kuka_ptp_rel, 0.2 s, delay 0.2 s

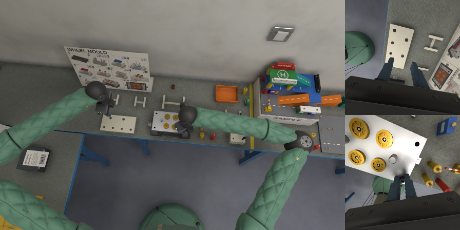R joints 90 40 -83 121 94 -96 -126, 628 -76 97, -1 0 -100, 46 -89 0, 12. L joints 128 54 -123 111 -71 82 134, 709 309 172, 0 -1 -100, 99 -10 0, 42. Torso joints 499. Base. Camera 280 -7 1248, 35 0 -94, 0 -100 0

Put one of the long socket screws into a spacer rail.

R: PTP_REL {A1 1.04, A2 0.02, A3 -0.89, A4 0.08, A5 0.27, A6 0.44, A7 23.75}
R: GRIP(0.4)
L: PTP_REL {A1 0.16, A2 -0.01, A3 0.08, A4 -0.06, A5 0.15, A6 0.18, A7 -0.04}
SET_torso({t1 -2.5})
